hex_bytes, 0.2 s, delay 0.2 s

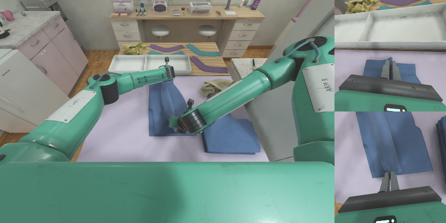R 41 556 284, -25 89 37, 96 27 1, 5. L -31 599 718, -19 68 71, 96 28 -1, 6. Base. Head 0 56. Camera 1492, 0 83 55, 100 0 0

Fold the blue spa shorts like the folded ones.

82F66176C7717937CEF648406EC7C878A8047AFF15800800800800800
